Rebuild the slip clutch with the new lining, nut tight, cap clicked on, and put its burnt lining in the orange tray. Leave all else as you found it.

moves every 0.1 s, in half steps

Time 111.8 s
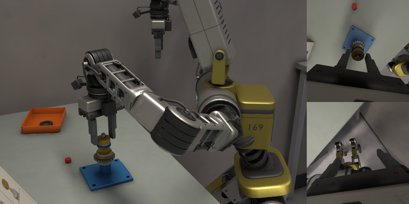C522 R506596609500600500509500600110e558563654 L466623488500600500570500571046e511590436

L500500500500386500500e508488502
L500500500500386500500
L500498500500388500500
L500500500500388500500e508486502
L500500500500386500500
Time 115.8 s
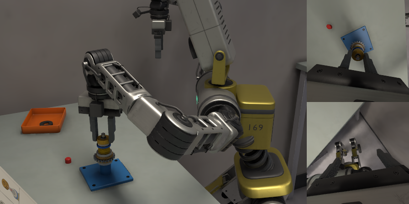C522 R506596609500600500509500600110e558563654 L466623488500600500596500472034e508593436

L500500500500562500500
L500500500500562500500e497502501
L500500500500550500500
L500500500500534500500
L500500500500524500500
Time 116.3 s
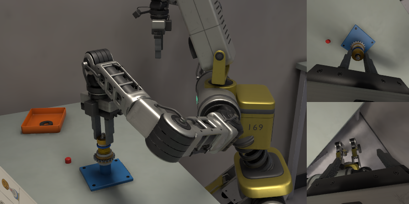C522 R506596609500600500509500600110e558563654 L466623488500600500575500433035e508594436

L500500500500522500500
L500500500500522500500
L500500500500524500500
L500500500500538500500
L500500500500552500500e500500500
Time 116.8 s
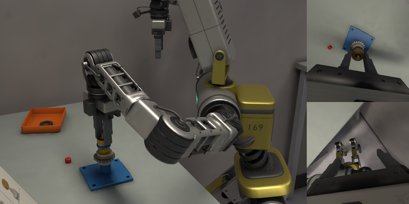C522 R506596609500600500509500600110e558563654 L466623488500600500557500418035e507595436

L500500500500562500500
L500500500500562500500
L500500500500548500500
L500500500500532500500
L500500500500524500500
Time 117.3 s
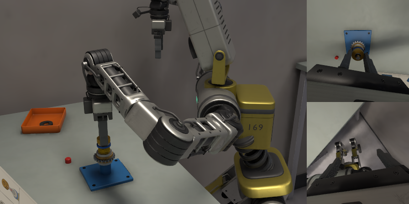C522 R506596609500600500509500600110e558563654 L466623488500600500516500401035e507596436

L500500500500520500500
L500500500500520500500
L500500500500526500500
L500500500500540500500
L500500500500552500500e501500498
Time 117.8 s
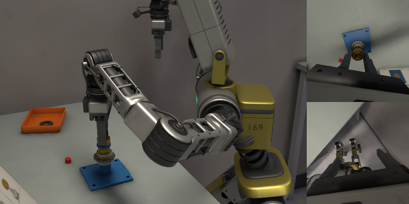C522 R506596609500600500509500600110e558563654 L466623488500600500494500400035e506597436

L500500500500538500500
L500500500500516500500
hold
hold
L500500500500524500500
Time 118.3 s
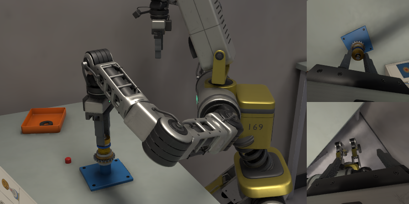C522 R506596609500600500509500600110e558563654 L466623488500600500478500403035e506597436

L500500500500544500500
L500500500500552500500
L500502500500552500500
L500502500500554500500
L500500500500554500500e503498499
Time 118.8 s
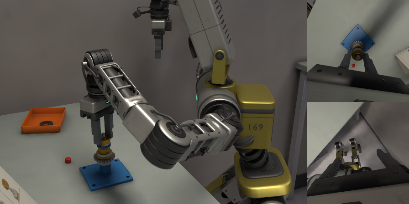C522 R506596609500600500509500600110e558563654 L466623488500600500439500421036e505598436

L500500500500536500500
hold
hold
L500500500500500500514
hold
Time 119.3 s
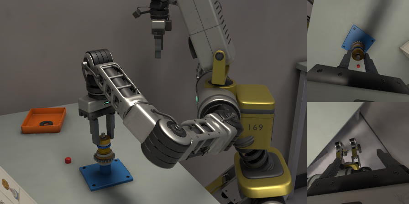C522 R506596609500600500509500600110e558563654 L466623488500600500428500431049e505598436

hold
hold
L500498500
L500486500500494500500
L500472500500486500491
L499456502500482500500e499476511
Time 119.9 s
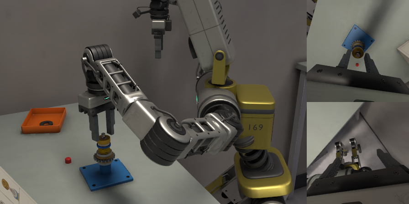C522 R506596609500600500509500600110e558563654 L466619488500600500432500426040e505597437

L493450505500482500500e502458517
L477466517500482500500e493462524
L459492527500482500500e478476531
L440522537500482500500
L431542544500482500500
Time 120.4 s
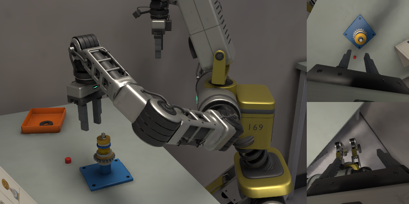C522 R506596609500600500509500600110e558563654 L455616495500600500446500416040e501589444

L429554544500482500500
L429560544499482502500
L435568541501482503500e461512540
L444572537502482501500
L460570526502482501500
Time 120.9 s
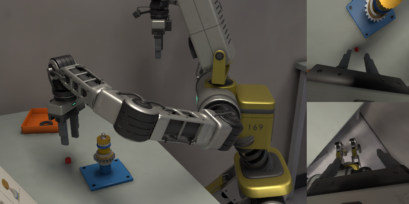C522 R506596609500600500509500600110e558563654 L439633505501600500461501408040e489592455

L475564516499484502500
L487546506499490502500
L495528504
L497514501
L500506500
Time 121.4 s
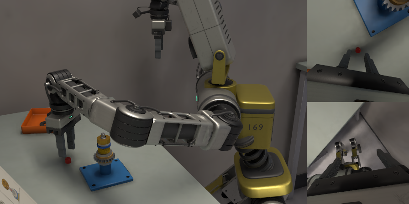C522 R506596609500600500509500600110e558563654 L436642507500600500467500406040e486597456

hold
hold
hold
L500510500
L500522500
L500530500
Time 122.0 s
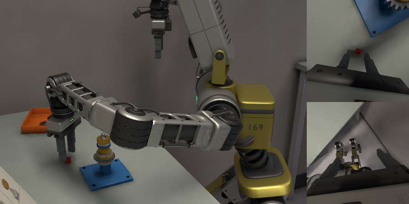C522 R506596609500600500509500600110e558563654 L436645507500600500466500406040e486598456

L500530500e499508497
L500524500e502502497
L500514500
L500506500
hold
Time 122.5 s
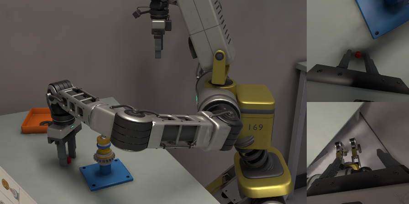C522 R506596609500600500509500600110e558563654 L436650507500600500466500406040e486599455

hold
L500500500500500500460
hold
hold
hold
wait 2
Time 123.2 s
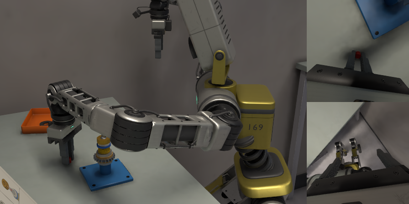C522 R506596609500600500509500600110e558563654 L436650507500600500466500406017e486599455

L500484500
L501466498
L504436498
L508414493
L520404489e516460500
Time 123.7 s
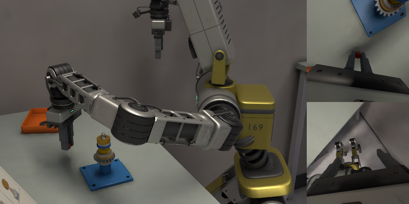C522 R506596609500600500509500600110e558563654 L437635506500600500466500406017e487595456

L532406481e526460492
L547416469e534468476
L562432460
L576450451
L581466447
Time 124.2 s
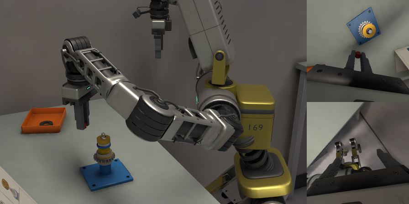C522 R506596609500600500509500600110e558563654 L453616496499600500466500406017e497588448

L573480452
L562488460e543508458
L543498474e533504470
L525504484e519506483
L510506494
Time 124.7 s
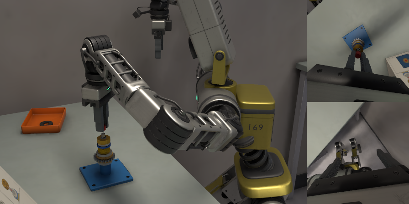C522 R506596609500600500509500600110e558563654 L466615488500600500466500406017e507590438

hold
L500500500
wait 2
L500506500
L500512500
L500516500
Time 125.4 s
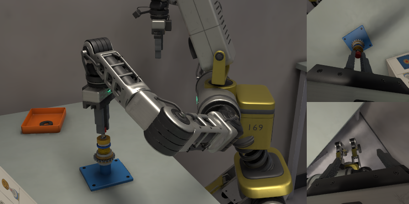C522 R506596609500600500509500600110e558563654 L466616488500600500466500406017e507591438

L500518500
L500518500
L500516500
L500514500
L500516500
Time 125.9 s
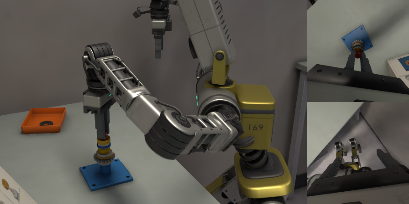C522 R506596609500600500509500600110e558563654 L466619488499600500466500406017e507593437

L500516500
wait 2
L500510500
L500504500501500498523
L500502500
hold
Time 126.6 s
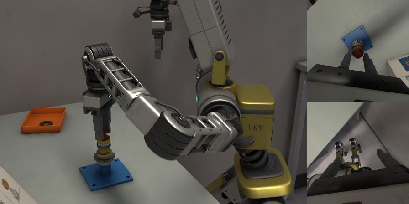C522 R506596609500600500509500600110e558563654 L466620488500600500467500406040e507593437

hold
L500498500500500500530
L500486500
L502472501
L511456501
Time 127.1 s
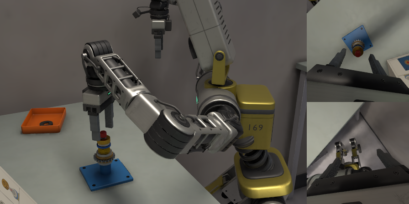C522 R506596609500600500509500600110e558563654 L466617488500600500467500406070e507592437

L522444501e514464508
L547444502e537452500
L570452503e552456493
L572466502e552468490
L561474502e543476493
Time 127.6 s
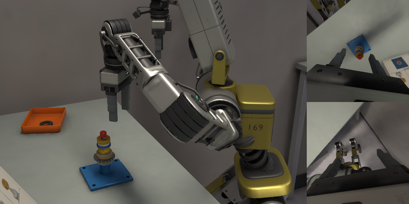C522 R506596609500600500509500600110e558563654 L479604489499600500467500406070e516583437

L543484501e531484495
L527490501e518492497
L513496501e507496500
hold
hold
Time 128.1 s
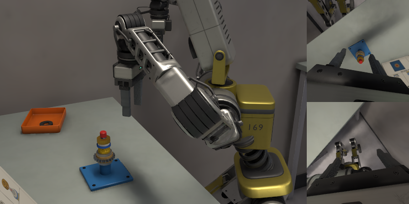C522 R506596609500600500509500600110e558563654 L486601489500600500467500406070e521580436

hold
hold
hold
hold
hold
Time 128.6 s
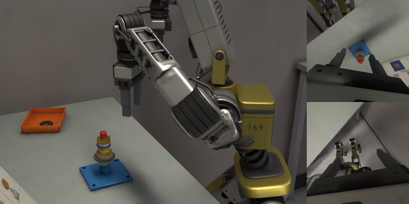C522 R506596609500600500509500600110e558563654 L486601489500600500467500406070e521580436

hold
hold
hold
hold
hold
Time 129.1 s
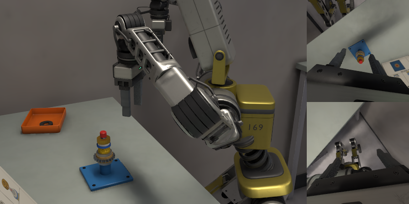C522 R506596609500600500509500600110e558563654 L486601489500600500467500406070e521580436

done
